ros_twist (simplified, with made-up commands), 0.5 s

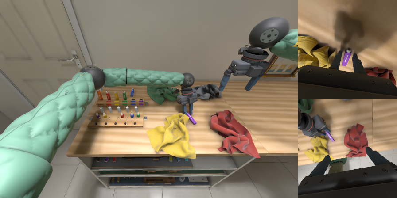R 536 -400 260, 0 0 -100, 0 -100 0, 110. L 610 -268 21, -40 -13 -91, 30 -95 0, 33. Base. Camera 147 -9 532, 77 -2 -64, -3 -100 0

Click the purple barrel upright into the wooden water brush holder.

right_twist: {linear: {x: 0.000, y: 0.000, z: 0.000}, angular: {x: 0.00, y: 0.00, z: 0.00}}
right_gripper: {position: 0.110}
left_twist: {linear: {x: 0.000, y: 0.000, z: -0.002}, angular: {x: 0.00, y: 0.00, z: 0.02}}
left_gripper: {position: 0.000}
cmd_vel: {linear: {x: 0.000, y: 0.000}, angular: {z: 0.000}}
